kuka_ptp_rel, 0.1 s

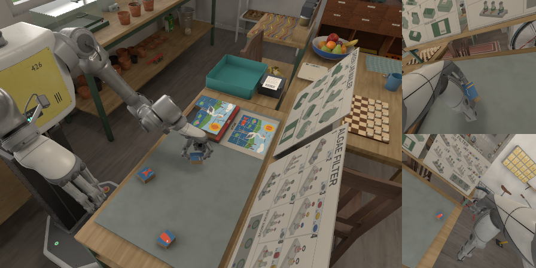R joints 73 66 -38 129 -107 102 -108, 486 -178 342, 0 0 -100, 100 0 0, 104, tips 9 -10 133, 25 112 135, 7 113 135, -11 113 131. L joints 15 22 -24 124 1 -96 67, 579 215 77, 14 -25 -96, -88 -48 0, 29, tips 14 -19 123, 17 -80 124, 7 -49 68, -12 -47 60. Torso joints 771. Base. Camera 874 -339 835, -32 63 -70, 89 46 1

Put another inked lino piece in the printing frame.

L: PTP_REL {A1 -1.80, A2 0.47, A3 1.49, A4 1.43, A5 -1.41, A6 -1.41, A7 1.63}
L: GRIP(13.4)
